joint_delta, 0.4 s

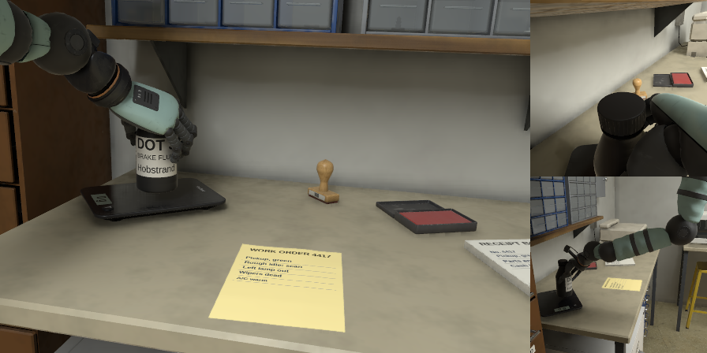R joints -43 5 75 32 -29 62, 472 282 1019, 36 55 -76, 83 -55 -1, 54, tips 15 13 124, 23 79 125, 5 84 125, -14 83 121, -34 75 109. Torso joints 584. Base. Camera 45 -416 1170, 68 69 -25, 72 -69 4

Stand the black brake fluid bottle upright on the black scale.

R502509455489531520485t504542487i498476494m500485497r500494499l500500500 B500500500
